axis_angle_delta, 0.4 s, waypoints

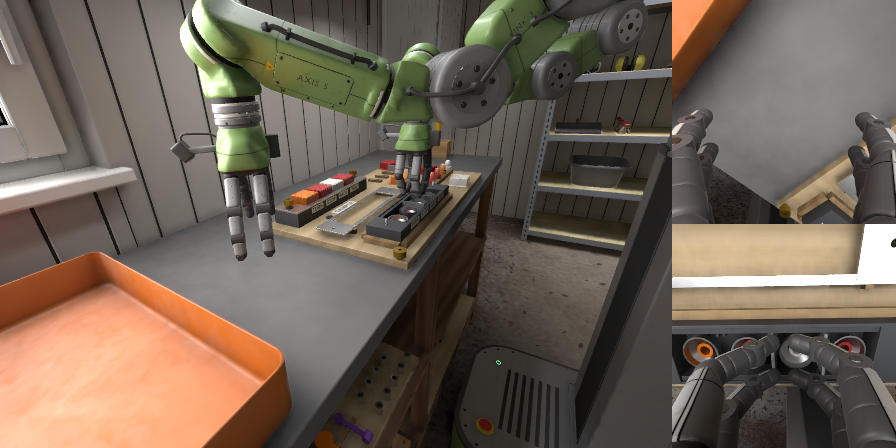R 382 135 928, 1 1 -100, 0 -100 -1, 7, tips 18 -11 146, 18 12 146, -18 12 146, -18 -11 146. L 490 516 968, 1 -1 -100, 69 -73 1, 126, tips 18 74 147, 18 -74 147, -18 -74 147, -18 74 147. Base. Camera 143 801 1152, 52 -75 -40, -83 -55 -6

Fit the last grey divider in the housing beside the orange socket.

right position: 8.1 -14.1 0.6; rotation: -0.05 0.14 -0.99 4.5; gripper: 0.7; thumb: 0.0 -0.1 0.1; index: 0.0 0.0 0.0; middle: 0.0 0.0 0.0; ring: 0.0 -0.1 0.0
left position: -0.1 0.3 0.0; rotation: 0.51 0.26 0.82 0.4
base: 0.0 0.0 0.0
